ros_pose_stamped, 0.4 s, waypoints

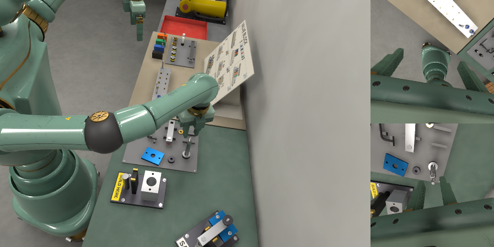R 632 -181 1010, 0 -1 -100, 99 17 -1, 30. L 465 240 1146, 0 0 -100, 17 -98 0, 110. Base. Camera 447 -652 1653, 20 61 -76, 98 -16 13
right_pose: {position: {x: 0.6316, y: -0.1811, z: 1.0102}, orientation: {x: 0.645, y: 0.765, z: -0.005, w: 0.001}}
right_gripper: {position: 0.0299}
left_pose: {position: {x: 0.4655, y: 0.2397, z: 1.1464}, orientation: {x: 0.996, y: 0.087, z: -0.001, w: 0.002}}
left_gripper: {position: 0.1100}
base: {forward: 0.0000, left: 0.0000, turn_left: 0.000}

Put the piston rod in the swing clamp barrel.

right_pose: {position: {x: 0.6337, y: -0.1862, z: 0.9711}, orientation: {x: 0.657, y: 0.754, z: -0.004, w: 0.000}}
right_gripper: {position: 0.0300}
left_pose: {position: {x: 0.4657, y: 0.2394, z: 1.1463}, orientation: {x: 0.996, y: 0.087, z: -0.001, w: 0.001}}
base: {forward: -0.0002, left: 0.0000, turn_left: 0.001}
